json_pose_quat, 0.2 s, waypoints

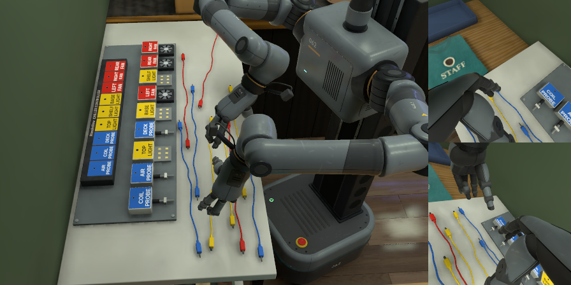R 478 87 193, 0 0 -100, 100 0 0, 96, tips 17 -13 122, 29 106 123, 6 107 125, -13 40 67. L 598 199 176, 4 -64 -76, -55 -65 52, 96, tips 17 13 122, 29 -106 123, 6 -107 125, -13 -41 67. Base. Camera 885 783 1040, -30 -60 -74, -89 45 0
{"right": {"position": [0.478, 0.087, 0.193], "rotation": [0.000, 0.707, 0.707, -0.001], "gripper": 0.096, "thumb": [0.017, -0.013, 0.122], "index": [0.029, 0.106, 0.123], "middle": [0.006, 0.107, 0.125], "ring": [-0.013, 0.040, 0.067]}, "left": {"position": [0.598, 0.199, 0.176], "rotation": [0.324, 0.901, -0.265, 0.115], "gripper": 0.096, "thumb": [0.017, 0.013, 0.122], "index": [0.029, -0.106, 0.123], "middle": [0.006, -0.107, 0.125], "ring": [-0.013, -0.041, 0.067]}, "base": [0.000, 0.000, 0.000]}

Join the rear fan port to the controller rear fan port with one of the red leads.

{"right": {"rotation": [0.000, 0.707, 0.707, 0.000]}, "left": {"position": [0.589, 0.270, 0.156], "rotation": [0.026, 0.898, -0.440, -0.017]}, "base": [0.001, 0.000, 0.001]}
